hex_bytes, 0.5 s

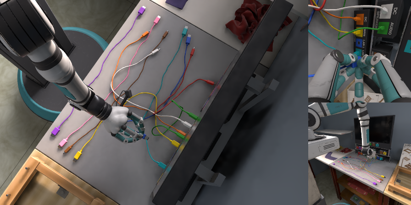R -43 1144 144, 72 56 -40, -10 -50 -86, 9, tips 0 -20 146, 6 -5 140, 5 7 141, -7 7 141, -19 0 145. Base. Camera 1274, 1 98 22, 100 -1 0

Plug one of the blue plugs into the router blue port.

6636D7A7F800800800FFF800800800800800800800800800800800800800800800800800800
